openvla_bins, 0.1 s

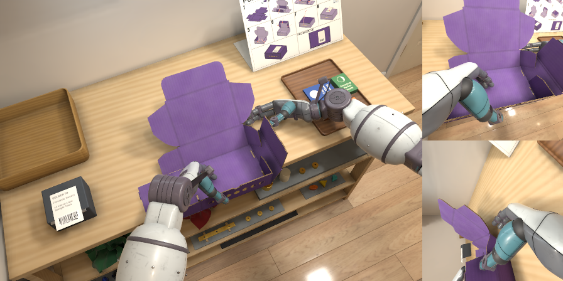R 153 -63 1142, -85 42 -30, -43 -23 87, 101, tips 23 -3 153, 30 118 155, 5 118 155. L 16 142 1054, 62 44 64, 37 55 -74, 80, tips 22 -11 155, 30 -109 156, 9 -114 153. Base. Camera 1808, -5 -54 -84

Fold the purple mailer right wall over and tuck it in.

122 131 125 126 124 126 212 128 128 128 128 128 128 128 128 128 128 128 128 128 128 128 149 128 130 128 128 128 128 128 130 128 128 128 128
